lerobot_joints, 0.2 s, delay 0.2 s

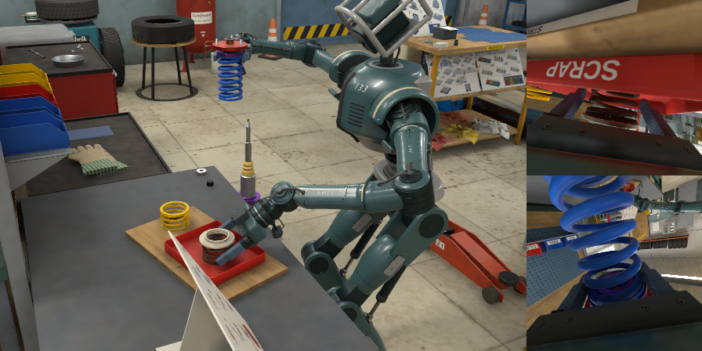R joints 88 84 -77 96 -7 61 103, 458 -298 1161, 31 95 -2, -95 31 -1, 85. L joints 62 72 -78 105 29 -42 65, 574 378 860, 80 5 -60, -7 100 -1, 94. Torso joints 331. Base. Camera 680 1502 1602, -17 -88 -43, -98 18 2
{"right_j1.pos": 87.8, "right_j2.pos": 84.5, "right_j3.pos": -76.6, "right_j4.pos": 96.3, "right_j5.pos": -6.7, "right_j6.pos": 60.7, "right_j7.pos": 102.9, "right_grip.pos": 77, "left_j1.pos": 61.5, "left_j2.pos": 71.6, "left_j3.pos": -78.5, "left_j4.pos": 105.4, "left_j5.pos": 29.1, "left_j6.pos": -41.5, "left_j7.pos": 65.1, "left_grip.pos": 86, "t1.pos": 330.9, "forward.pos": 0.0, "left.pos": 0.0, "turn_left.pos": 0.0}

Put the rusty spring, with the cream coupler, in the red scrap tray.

{"right_j1.pos": 87.9, "right_j2.pos": 84.6, "right_j3.pos": -76.4, "right_j4.pos": 96.6, "right_j5.pos": -6.4, "right_j6.pos": 60.5, "right_j7.pos": 103.0, "right_grip.pos": 65, "left_j1.pos": 61.9, "left_j2.pos": 72.0, "left_j3.pos": -78.3, "left_j4.pos": 105.8, "left_j5.pos": 29.9, "left_j6.pos": -41.8, "left_j7.pos": 64.6, "left_grip.pos": 91, "t1.pos": 331.5, "forward.pos": -0.1, "left.pos": -0.2, "turn_left.pos": 0.0}
